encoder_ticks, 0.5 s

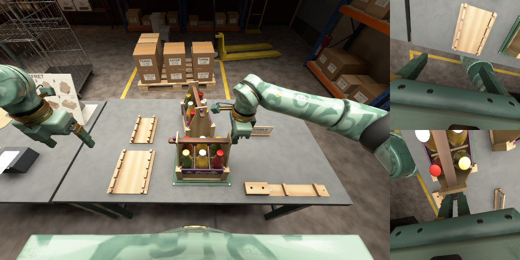R joints 71 36 -80 104 -143 111 122, 428 -145 238, 0 1 -100, 100 -1 0, 10. L joints 101 80 -105 120 120 -101 72, 358 381 310, 0 0 -100, 0 -100 0, 110. Torso joints 462. Base. Head 0 52. Camera 106 0 693, 62 0 -78, 0 -100 0
2859,2455,1133,3235,420,3308,3432,10,3202,2955,858,3413,3411,894,2862,110,462,0,0,2048,2048,2635

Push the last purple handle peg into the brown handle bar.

2871,2455,1136,3239,427,3320,3429,25,3202,2955,858,3413,3411,894,2861,110,462,0,0,2048,2048,2635
